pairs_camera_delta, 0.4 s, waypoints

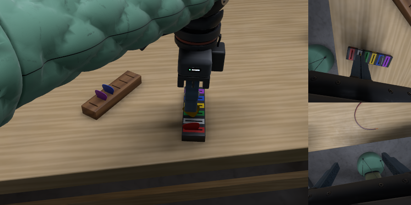R 381 -112 512, 3 78 63, 98 -15 13, 110. L 63 1 647, 0 78 63, 10 -63 77, 0. Camera 463, -3 -78 -63

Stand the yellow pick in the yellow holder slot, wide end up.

R: position x=+1 y=+0 z=+0 rotation rx=+0.0 ry=+0.0 rz=+0.1 | L: position x=+5 y=-31 z=+14 rotation rx=+0.0 ry=-0.6 rz=+0.8
